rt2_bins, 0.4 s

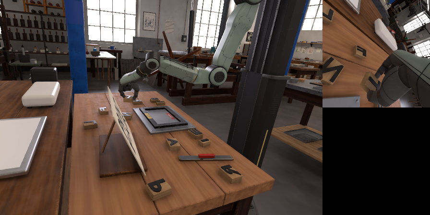R 615 -151 92, -10 -35 -93, 91 -41 5, 24, tips 20 27 149, 20 86 150, 8 54 76, -14 51 68. Base. Camera 737 877 403, -28 -90 -34, -96 27 8

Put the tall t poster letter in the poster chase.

0 105 161 127 128 128 217 236 128 128 128 128 128 128 128 128 128 128 128 128 128 128 128
